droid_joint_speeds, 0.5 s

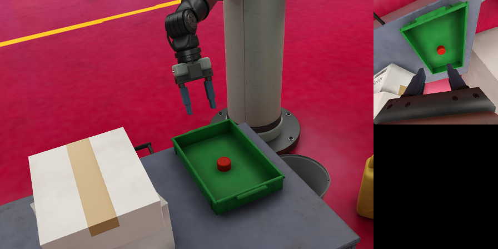R joints 14 85 130 111 20 -64 -43, 855 -132 737, 41 22 -88, -40 92 4, 54. Camera 1712 13 1307, -79 -17 -58, -14 98 -10

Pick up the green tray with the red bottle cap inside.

[0.13, -0.14, 0.046, 0.046, 0.38, 0.17, -0.58, 0.55]
